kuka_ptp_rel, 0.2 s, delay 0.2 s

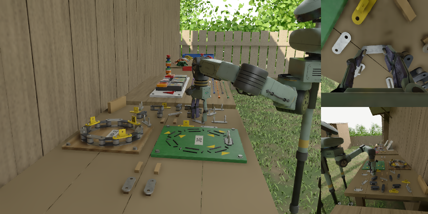R joints -54 109 78 120 68 90 -110, 615 -71 29, 0 0 -100, 65 -76 0, 57. Torso joints 576. Base. Camera 641 1258 412, 12 -96 -25, -99 -12 0

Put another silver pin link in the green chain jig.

PTP_REL {A1 -0.56, A2 1.18, A3 -1.84, A4 -1.01, A5 -1.89, A6 1.24, A7 0.09}
GRIP(49.4)
